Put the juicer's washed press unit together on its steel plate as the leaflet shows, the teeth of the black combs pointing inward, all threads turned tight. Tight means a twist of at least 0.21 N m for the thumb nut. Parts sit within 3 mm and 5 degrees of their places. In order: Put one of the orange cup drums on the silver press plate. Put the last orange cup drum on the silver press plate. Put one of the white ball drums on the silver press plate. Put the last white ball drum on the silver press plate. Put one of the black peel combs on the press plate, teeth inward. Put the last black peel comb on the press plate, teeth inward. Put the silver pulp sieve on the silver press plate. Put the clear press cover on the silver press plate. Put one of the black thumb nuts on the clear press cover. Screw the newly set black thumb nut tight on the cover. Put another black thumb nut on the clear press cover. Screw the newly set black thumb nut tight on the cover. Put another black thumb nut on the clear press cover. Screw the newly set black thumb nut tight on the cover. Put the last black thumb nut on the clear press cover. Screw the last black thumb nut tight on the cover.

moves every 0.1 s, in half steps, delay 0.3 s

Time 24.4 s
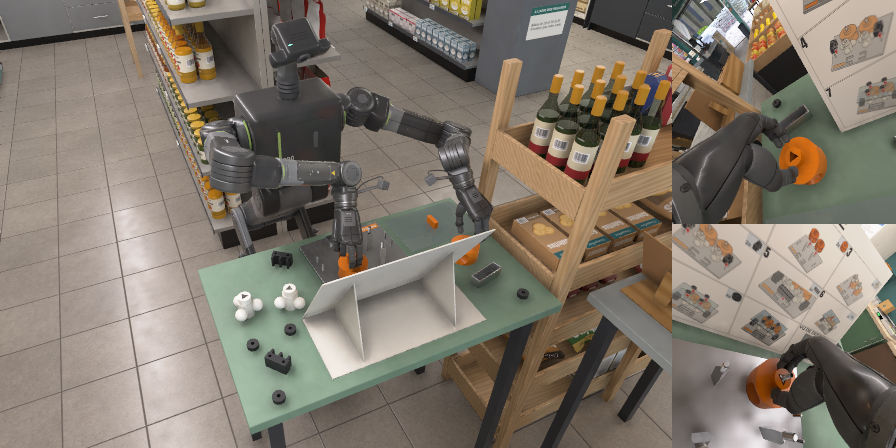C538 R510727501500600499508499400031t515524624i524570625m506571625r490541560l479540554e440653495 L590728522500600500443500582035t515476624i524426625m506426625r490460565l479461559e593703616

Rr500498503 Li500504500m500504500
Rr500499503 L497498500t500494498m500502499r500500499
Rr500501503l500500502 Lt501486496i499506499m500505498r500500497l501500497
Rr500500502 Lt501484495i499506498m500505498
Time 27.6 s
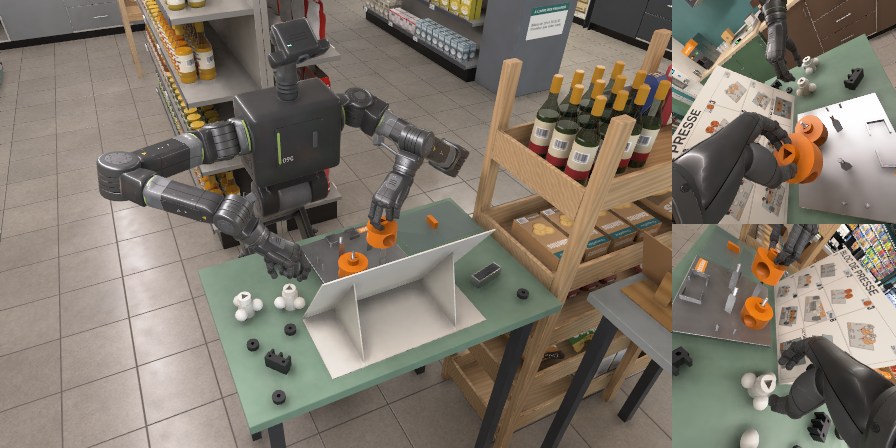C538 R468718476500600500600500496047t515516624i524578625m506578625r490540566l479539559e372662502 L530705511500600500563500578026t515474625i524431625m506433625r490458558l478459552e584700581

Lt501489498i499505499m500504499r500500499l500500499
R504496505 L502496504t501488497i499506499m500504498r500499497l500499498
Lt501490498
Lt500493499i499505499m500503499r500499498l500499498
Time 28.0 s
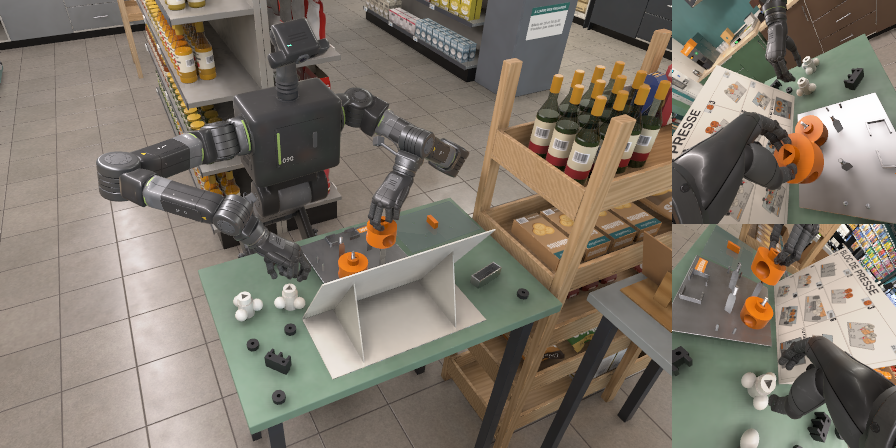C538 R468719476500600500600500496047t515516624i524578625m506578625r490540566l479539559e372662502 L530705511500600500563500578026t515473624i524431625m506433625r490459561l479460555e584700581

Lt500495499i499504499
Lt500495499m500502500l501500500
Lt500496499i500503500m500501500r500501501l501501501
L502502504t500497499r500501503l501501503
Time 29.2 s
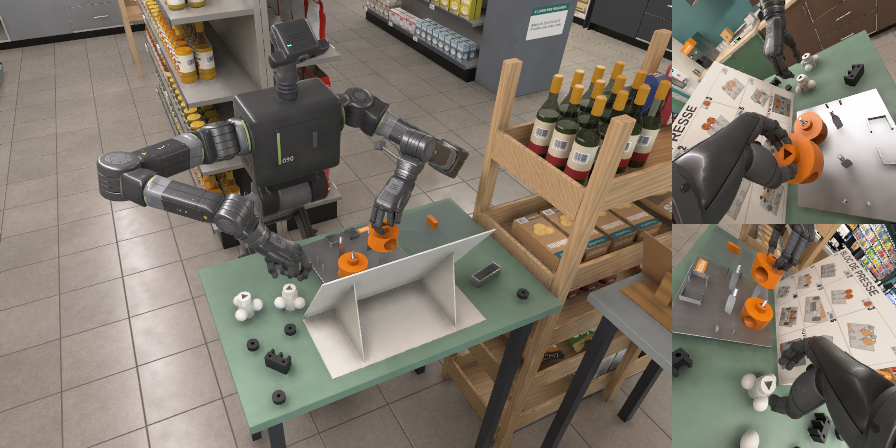C538 R469718477500600500600500496047t515516624i524578625m506578625r490540566l479539559e372662502 L531709511500600500563500578027t515474625i524431625m506433625r490460563l478461557e584702583

L500540503t500496499i499503499m500502499l500500499
L502546501i500502499m500501499r500500501l500500501
L502550501t500497499
L500542503r500501502l500501502
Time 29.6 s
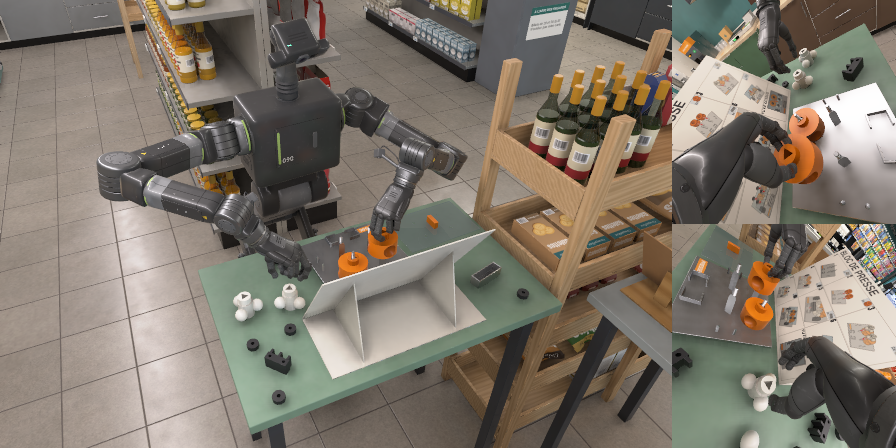C538 R469718477500600500600500496047t515516624i524578625m506578625r490540566l479539559e372662502 L530716511500600500563500578026t515473625i524432626m506434625r490459560l479460554e584706586

L500532503t500498499m500501500r500500502
L499516502t500497499
L499506502t501495499i499503500m500502500
Lt501492498i499505499m500503499r500500499l501499499
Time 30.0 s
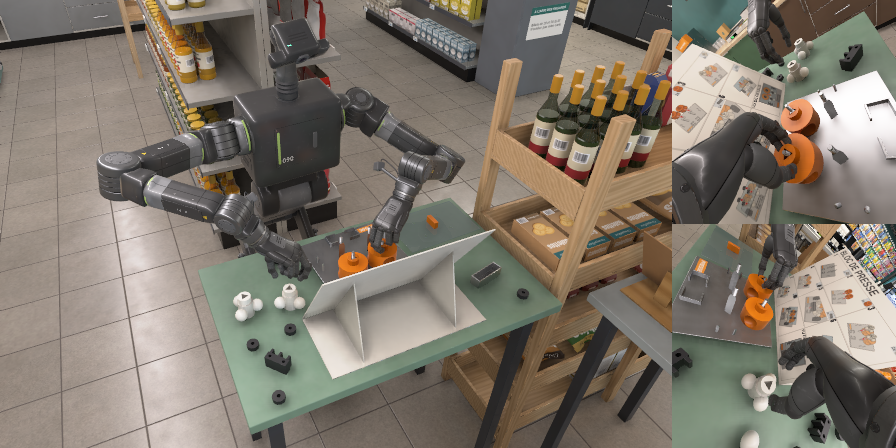C538 R469718477500600500600500496047t515516624i524578625m506578625r490540566l479539559e372662502 L531725511500600500563500578027t515474625i524431625m506433625r490459561l479460556e583710588

Lt501491498m500504499r500500497l501499498
Lt501492499m500503499
R500502503t500503500i500497500m500497500 L500498503t501495499i500503499m500502499r500500499l500500499
R499516502t500505500i500498500m500499500r500500499 Lt500499500i500501500m500501500r500500501l500500501
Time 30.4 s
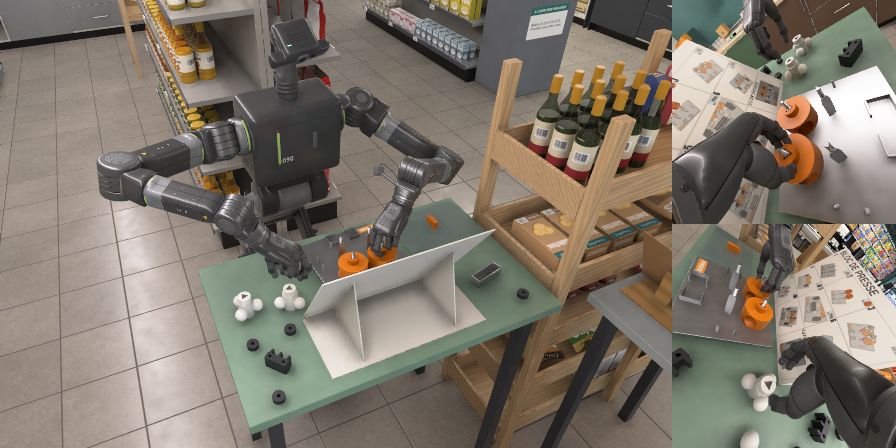C538 R469718477500600500600500496047t515516624i524578625m506578625r490540566l479539559e372662502 L531727511500600500563500578026t515473624i524432626m506434625r490459562l479460556e583711589

R499534502t501514498i499494500m500494499r500500497l500500498 Lt500501500i500499500m500499500r500500502
R499546502t500501500i500499500m500499500r499500500l500500501 Lt500502500i500499500m500498500
R500548503t501507499i500495500m500495500r500500499l500500499 Lt500502500i500498500m500497500
R500538503t500498501i501498500m500499501r500500501l500500501 Lt500503500i500497500m500497500
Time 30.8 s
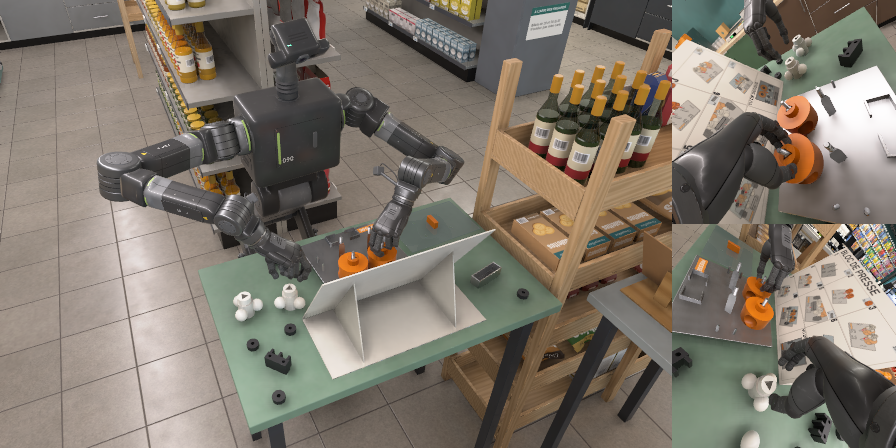C538 R469721477500600500600500496042t515519624i524576625m506576625r490540566l479539559e373663502 L531727511500600500563500578027t515474625i524431626m506433625r490459561l479460555e583711589

R500526503500500500500t500502500i500496500m500496500 Lt500506500i500494500m500494500r500500501l500501501
R502512501t500501500i500496500m500496500r500500501 Lm500494500r500500502l500500502
Rt500503500i500496500m500495500 Li500497500l500500502
Rt500503500i500499500m500499500 Lr500500502l500500502
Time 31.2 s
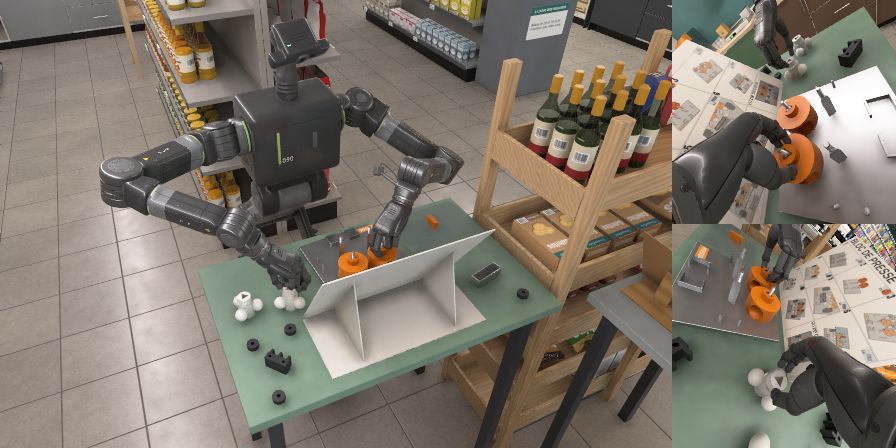C538 R469730477500600500600500496033t515525624i524572625m506572625r490540565l479539559e373666501 L531727511500600500563500578033t515477625i524428626m506430625r490459562l479460556e583711589

Rt501514497i499494499m500494498r500500498l500500498
Rt502524493i499489497m499490496r500500497 Lr500500502
Rm499489496l501500497 Lr500501501l500500501
Rt501520494i499489497r500500497
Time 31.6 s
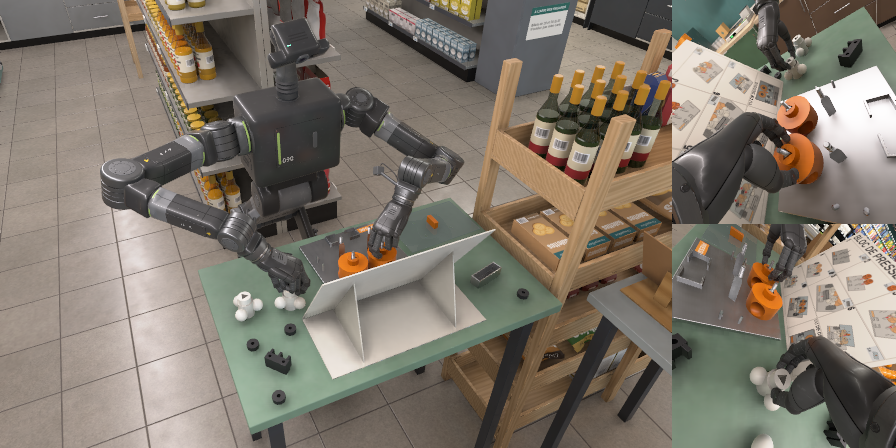C538 R469731477500600500600500495027t515527624i524569625m506569625r490540566l479539559e373666501 L531727511500600500563500578042t515481625i524424626m506425625r490459565l478460558e583711589

R500484503t501517495i498490498m500490497r500500497l501501498e500490503 L502484504
R502462507t501515496i498491498m500492498l501501498e499480504 L504462505498500499500
R517438517500496500500t501513496i499493498m500493498r500500497l500500498 L519440519486500495500t500502500i500499500m500498500
R536426536500490500500t501511497i500494498m500494498l500500498 L542430538472500491500
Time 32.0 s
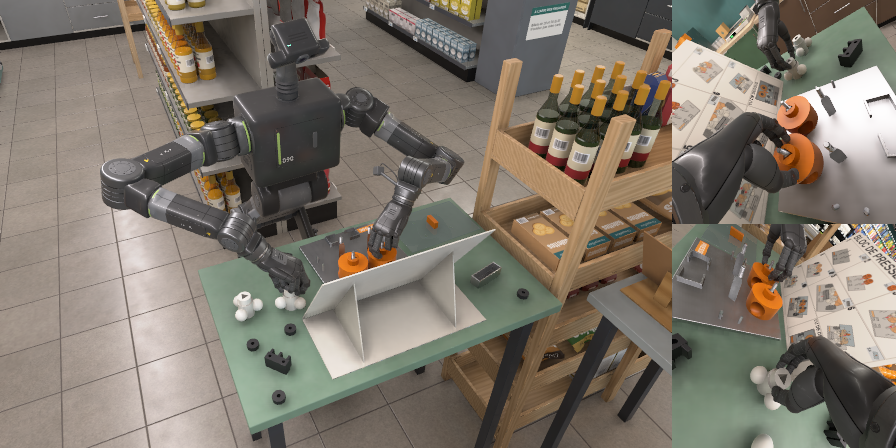C538 R469730477500600500600500495024t515528624i524568625m506568625r490540562l479539556e373666501 L531726511500600500563500578042t515481625i524424626m506425625r491460566l478460559e583711589

R557426554500486500500t500508498i500495499m500495499r500501497l500500498 L568432560461500486500
R572436568500482500500t500507498i499496499l500501498 L586442576453500483500
R580444574500480500500m500496498r500501498l500501498e565458479 L594450582457500481500
R580450576500478500500m500496498r499501498e571456481 L595454580468500479500
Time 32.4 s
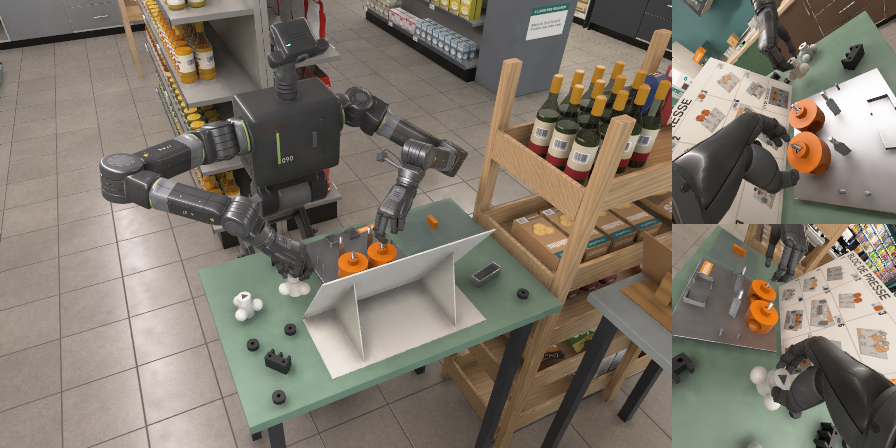C538 R475717482500600500600500501025t515528624i524568625m506568625r490540559l479540553e377660500 L538714517506598484563509577045t515483625i524424626m506423625r491460566l478460559e589706599

R580454576500478500500l500501499e575458483 L590454574480498480500e514430642
R580458576500478500500t501511498i500495499m500495499r499501499e581466485 L583458566490498483500e504422627
R580462576500478500500t501513497i500494499m500494498r500502499e584468487 L565474550495498486500
R582466578500478497500e590470492 L542502531499498492500
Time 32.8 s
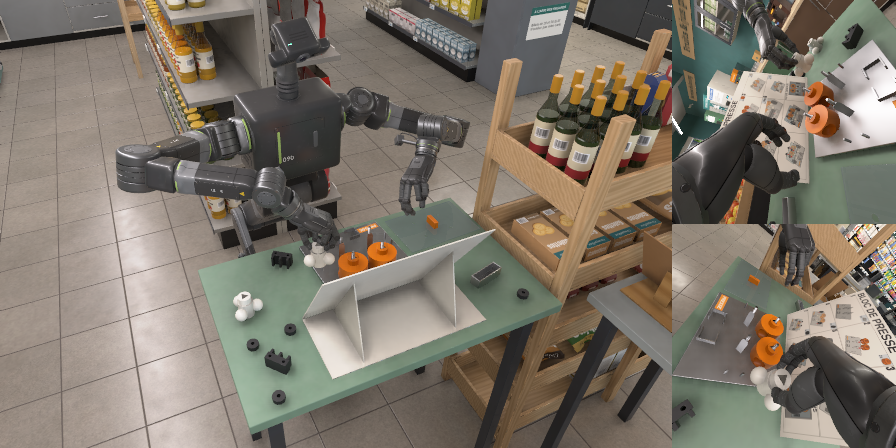C538 R491707498500600500599500516026t515527624i523568625m506568625r490542556l478541551e391652496 L558704532519590461565519574045t515483625i524423626m506423625r491460566l478460559e595697630

R582472578501478498500e595476496 L517516515
R583474576501478498500t501511497m500494498e597480499 L504510505
R575482570500480500500t500509498i499495499m500495499e592486503
R562490561498482499500e580492506
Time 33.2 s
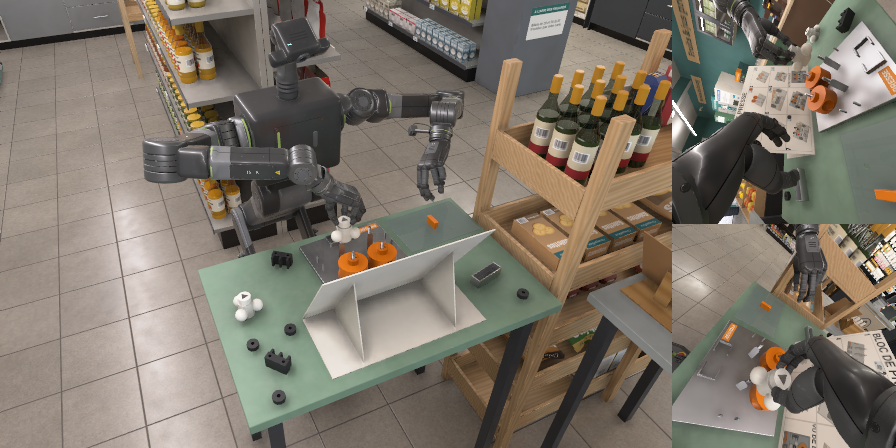C538 R508701513500600500595500531025t515528624i524567625m506568625r490543556l478542551e409645495 L568703539525588459565516574045t515483625i524423626m506423625r491460566l478460559e593686646

R539510541501488498500t500508498i499496499e556502504
R517528520t501507498m500496498
R502532504t501506499i499497499m500497499r500500501
R497522500r500499501l500500501
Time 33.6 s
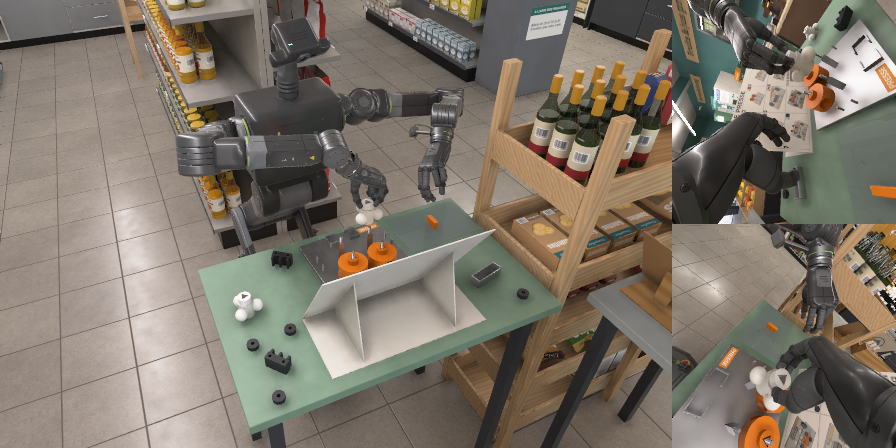C538 R521700526499600500590501543025t515527624i524568625m506568625r490543556l478542551e425644496 L568703539525588459565516574045t515483625i524423626m506423625r491460566l478460559e593686646

R497510500t500508498m500496499
Rt500509498i500496499
Rr500501499
Rl501500499
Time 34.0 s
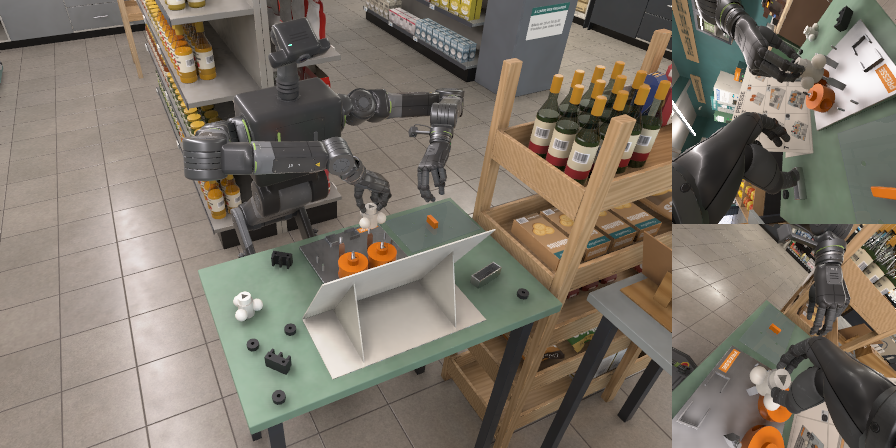C538 R522705526500600501590500543026t515527624i523568625m506568625r490542557l478542552e426646495 L568703539525588459565516574045t515483625i524423626m506423625r491460566l478460559e593686646

hold
hold
hold
R496498499 L496498499
R494498498 L495498496
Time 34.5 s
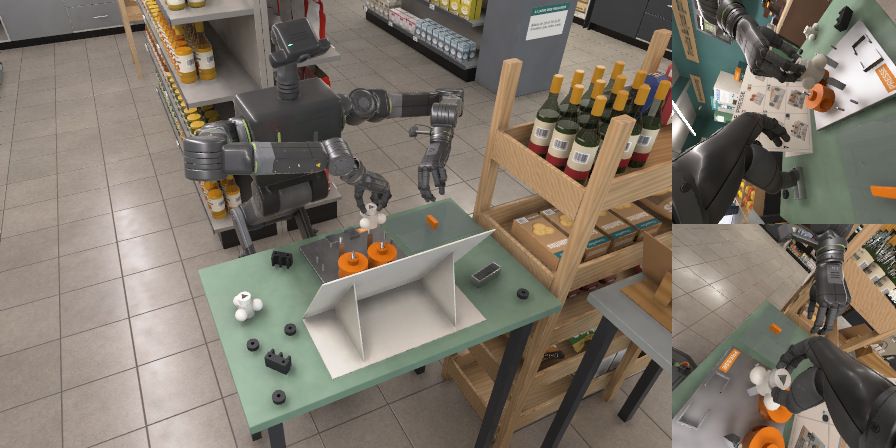C538 R522705526500600500590500543026t515527624i524568625m506568625r490543556l478542551e426646495 L568703539525588459565516574045t515483625i524423626m506423625r491460566l478460559e593686646

hold
hold
hold
R497504500
R499510502t501507498
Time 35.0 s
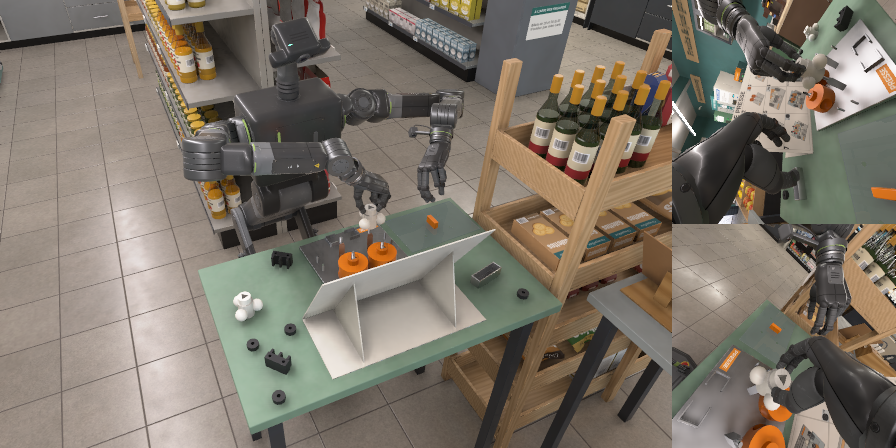C538 R522705526500600500590500543026t515527624i524568625m506568625r490543556l478542551e426646495 L568703539525588459565516574045t515483625i524423626m506423625r491460566l478460559e593687645

R497516500
R498516499498498499500
R497520500t501509498m500495498
R499524502t501511498i499495499
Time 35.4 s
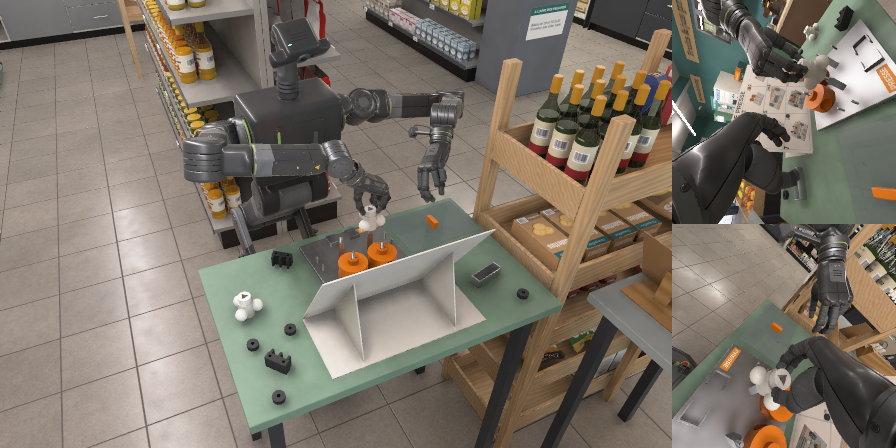C538 R522707526500600500590500543026t515527624i524568625m506568625r490543556l478542551e426647494 L568703539525588459565516574045t515483625i524423626m506423625r491460566l478460559e593687645

R498528503t501512497m500494498
R497530500i499494499
R497536500t500511497e511510498
R497542500t500510498i499495499m500495499e510512497
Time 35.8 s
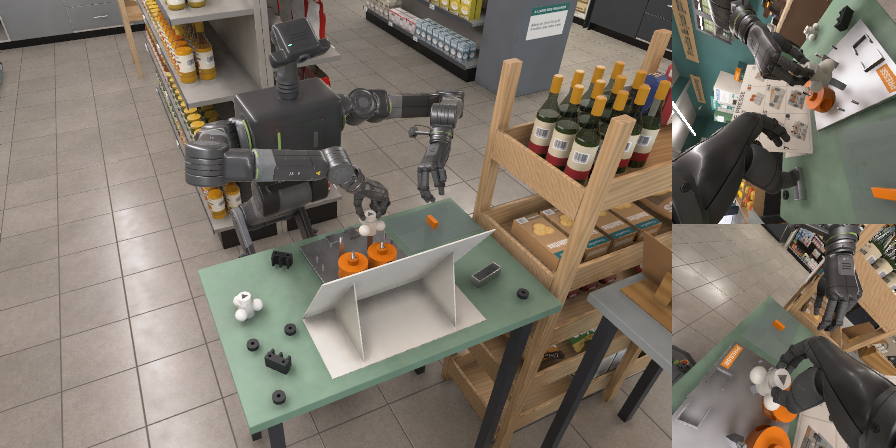C538 R522712526500600500590500544025t516527624i524568625m506568625r490543556l478542551e427649493 L568703539525588459565516574045t515483625i524423626m506423625r491460566l478460559e593687645

R496548502t500509498e514514498
R497548500t500508498i499496499
R497536500t500507498m500496498
R497524500t500506499i500497500m500497499
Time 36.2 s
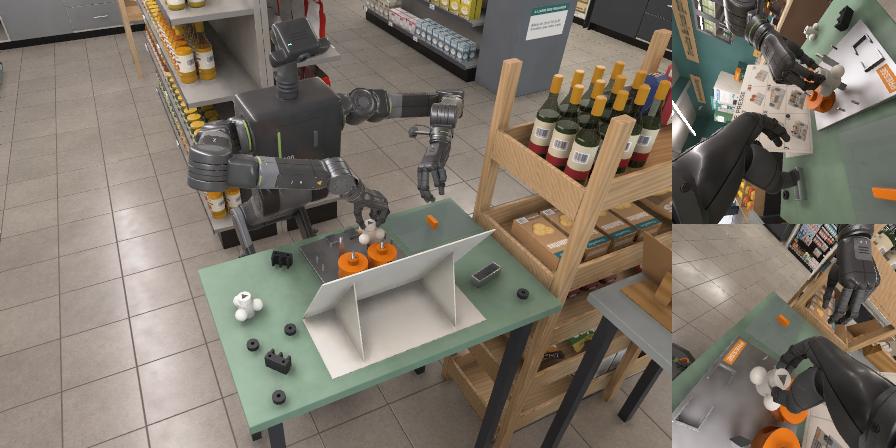C538 R522721526500600500590500544025t515527624i524568625m506568625r490543556l478542551e429652493 L568703539525588459565516574045t515483625i524423626m506423625r491460566l478460559e593686645

R497510500r500499501l500500501
Rt500507499i500497499
R497498500
Rt500505499i499498499r500500501l501499501
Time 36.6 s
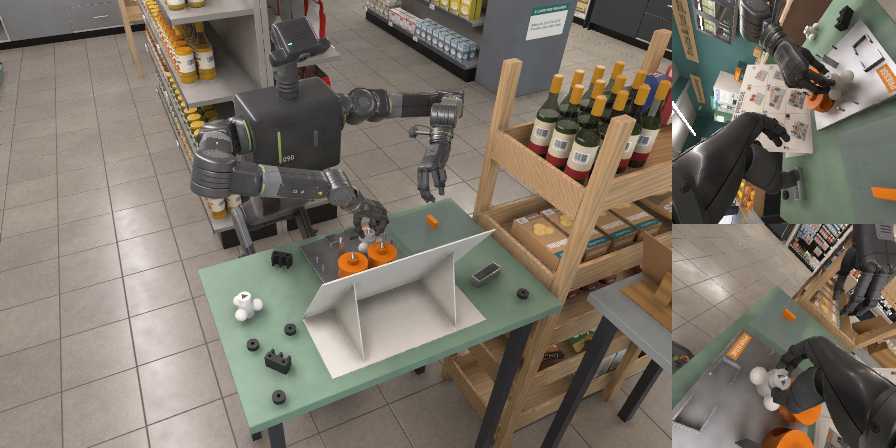C538 R522727526500600500590500544026t515527624i524568626m506568625r490543556l478542551e430655492 L568703539525588459565516574045t515483625i524423626m506423625r491460566l478460559e593686645

Rt500504499m500498499r500499502l501499502
Rt500502500i500499500m500499500r500500501l500500501
Rt500501500i501500500m500499500r500500499l500501499
Rt500499500i500501500m500501500
Rt500499500i500502500m500502500
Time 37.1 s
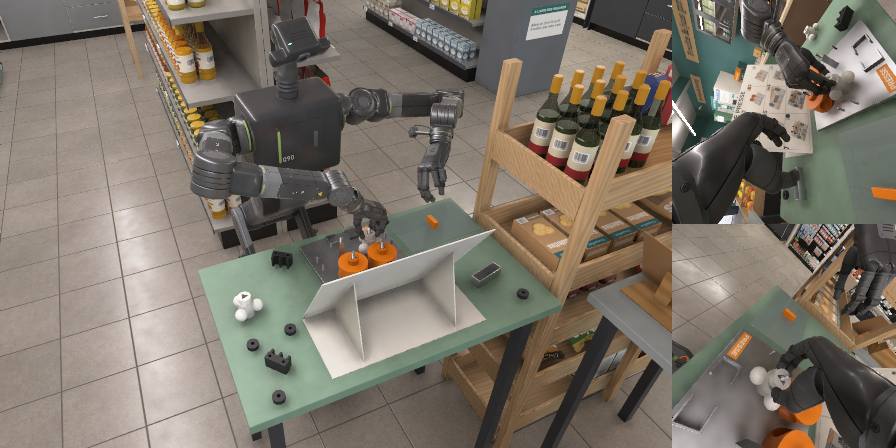C538 R522727526500600500590500544026t515527624i523568625m506568625r490542558l479541553e430655492 L568703539525588459565516574045t515483625i524423626m506423625r491460566l478460559e593686645

Rt500498500i500502500m500503500
Rt500497500i500503500m500503500
Rt500496500r500500502l500499501
Rl500500503
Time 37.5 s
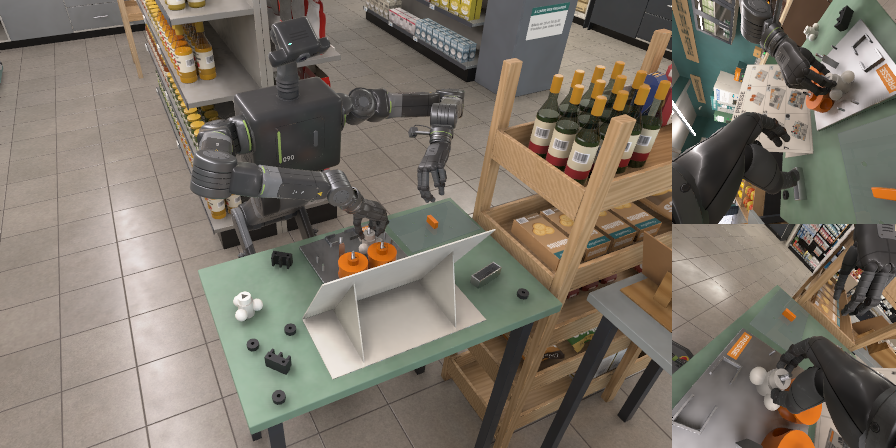C538 R522727526500600500590500544030t515525625i524570625m506570626r490542557l478542552e430655492 L568703539525588459565516574045t515483625i524423626m506423625r491460566l478460559e593686645

Rr500498506l500498505
Rr500499504l500499503
R497486500t500497500i500503500m500503500r499500504l500500503
R497466500r499500503l500500502
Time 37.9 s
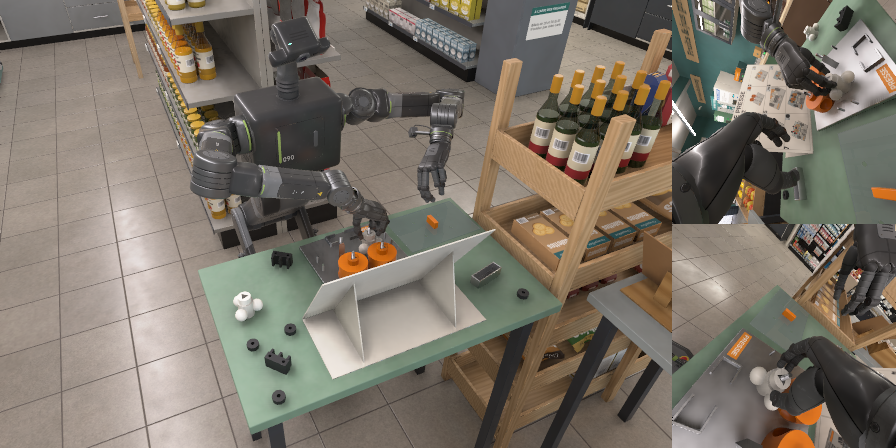C538 R522727526500600500590500544036t515521625i524572625m506573626r490541560l478541555e430655492 L568703539525588459565516574045t515483625i524423626m506423625r491460566l478460559e593686645

R486444492497500498500t500496500i500504500m500504500r500500502
R464430478490498493500t500496500i500504500m500504500r500500502e448464506
R436434463484494488500r500500502l501500501e412468505
R409460445475490484500e382486505
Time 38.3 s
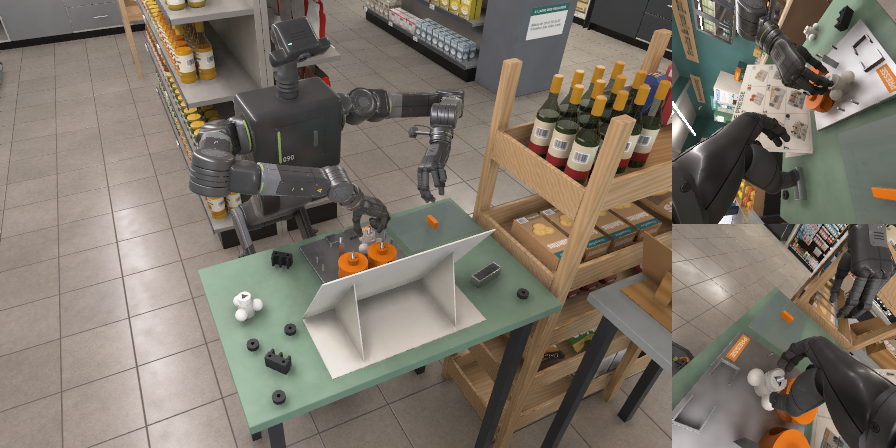C538 R521722526501600499590500544042t515519625i524575626m506576626r490541564l478540558e428653492 L568703539525588459565516574045t515483625i524423626m506423625r491460566l478460559e593686645

R393486436473490480500e362512508
R387500431471490479500l500499501e352534515
R388502430476488482500e352546525
R391502429482488487500e365558535
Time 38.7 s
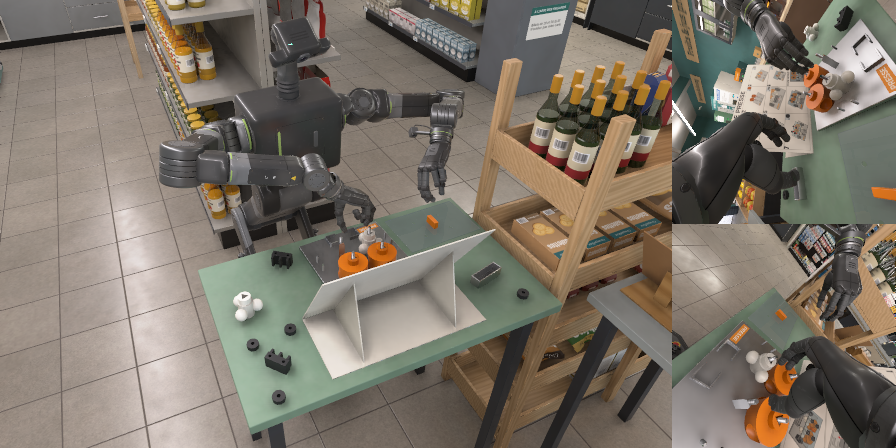C538 R506713515512598484587497549047t515516625i524578625m507579626r490541566l479540559e405649493 L567703539525588459565516574045t515483625i524423626m506423625r491460566l478460559e593687645

R393504429490490493500e382558542
R390502427497490500500e402552545
R394502425505488506500e429540539
R395500423513488512500e454526528
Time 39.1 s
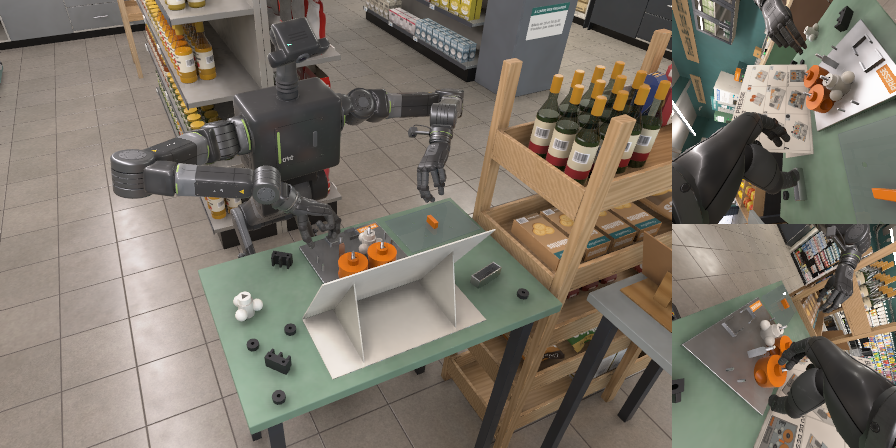C538 R484713500524593473583494556048t515516625i524578625m507579626r490541566l478539560e377660500 L567703539525588459565516574045t515483625i524423626m506423625r491460566l478460559e593686646

R398500423520488520500e481512513
R399498421524490525500e501502498 L500498500
R404500424524490528500e515496489
R409502428524490528500e527494480
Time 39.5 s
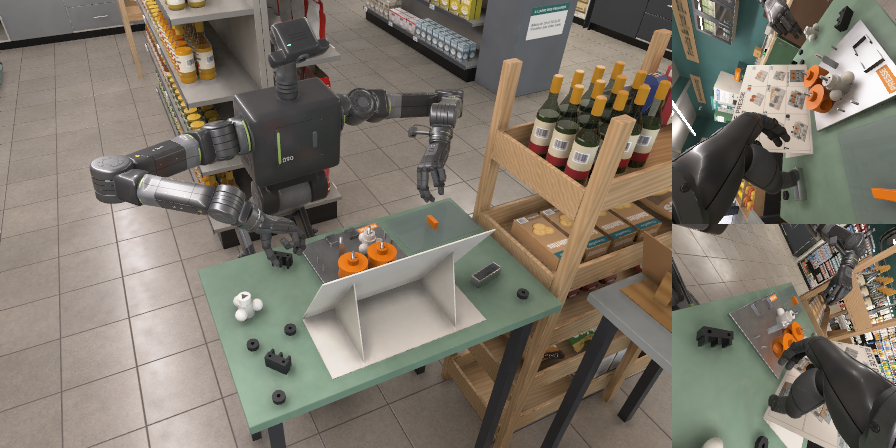C538 R462714485519596482579496562048t515516625i524578625m507579626r490541566l478539560e365667506 L567703539525588459565516574045t515483625i524423626m506423625r491460566l478460559e593686646

R427508444518492523500e528496479
R456522465511494515500e522500484
R482524484506498509500
hold
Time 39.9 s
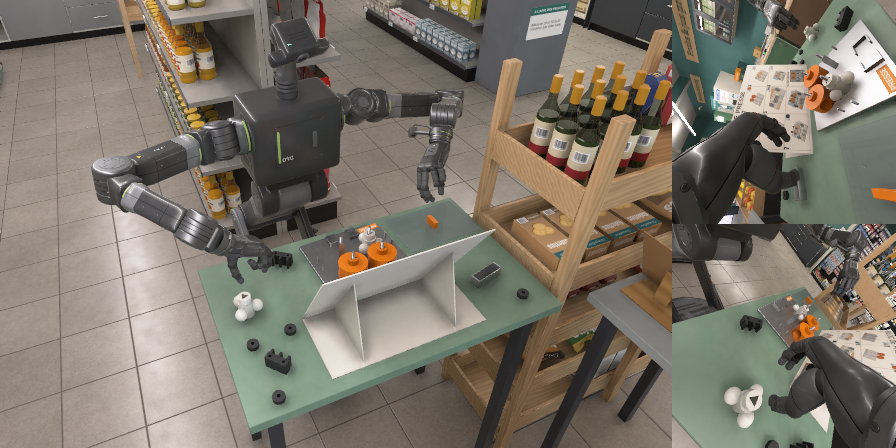C538 R443715472504600498575498566048t515516625i524578625m507579626r490541566l478539560e369666504 L567703539525588459565516574045t515483625i524423626m506423625r491460566l478460559e593686646

R498502499
hold
hold
hold
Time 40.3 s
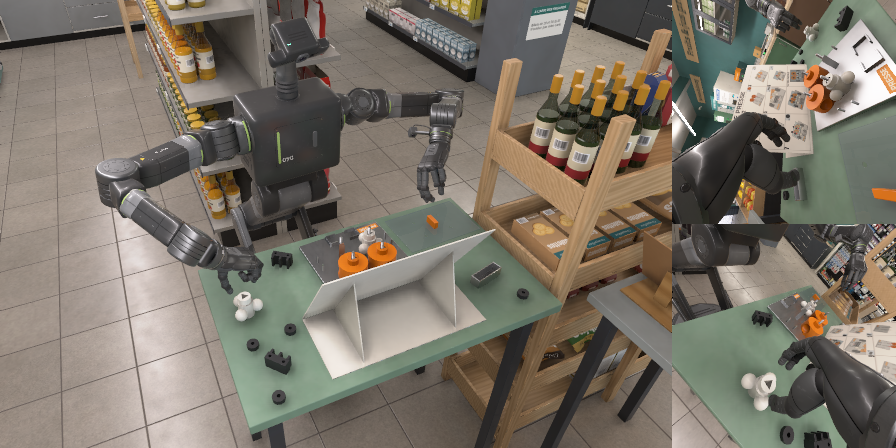C538 R441718470500600501574500567048t515516625i524578625m507579626r490541566l478539560e370667503 L567703539525588459565516574045t515483625i524423626m506423625r491460566l478460559e593686646

hold
R502498501
R504498501
hold
R502498501
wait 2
